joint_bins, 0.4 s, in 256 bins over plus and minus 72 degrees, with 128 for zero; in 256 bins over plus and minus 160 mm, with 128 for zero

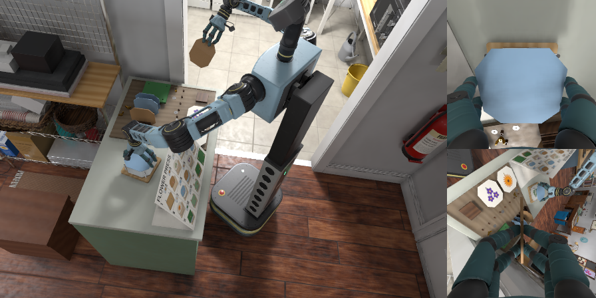R joints 68 43 -56 101 -76 75 143, 481 -42 1220, 0 71 -71, 0 71 71, 0, tips 19 -6 131, 19 8 131, -19 8 131, -19 -7 130. L joints 54 79 -87 79 -91 56 21, 391 526 900, -1 0 -100, 94 35 0, 112, tips 19 71 128, 19 -74 127, -19 -73 127, -19 73 127. Torso joints 850. Base. Camera -321 918 2142, 30 -47 -83, -76 -64 9

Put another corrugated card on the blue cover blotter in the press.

128 128 128 128 128 128 128 0 128 128 128 128 128 128 128 128 128 128 128 128 127 125 128 125 127 128 127 255 128 128 128 128 128 128 128 128 128 128 128 128 128 128 128 128
